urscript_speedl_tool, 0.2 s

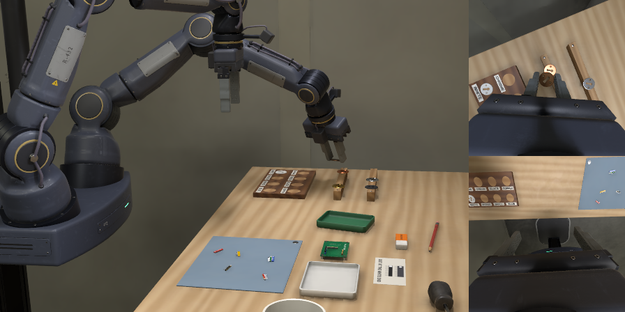R -16 235 1488, 0 100 0, -17 0 -99, 110. L 255 427 1732, 31 88 35, 75 0 -66, 31. Camera 497, -1 23 97, 100 3 0

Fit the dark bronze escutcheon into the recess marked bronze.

speedl(in_tool([0.000, 0.000, 0.000, 0.00, 0.00, 0.00]), a=5) # right
rq_move(0) # right
speedl(in_tool([-0.112, -0.174, -0.061, 0.02, -0.32, 0.02]), a=5) # left
rq_move(207) # left
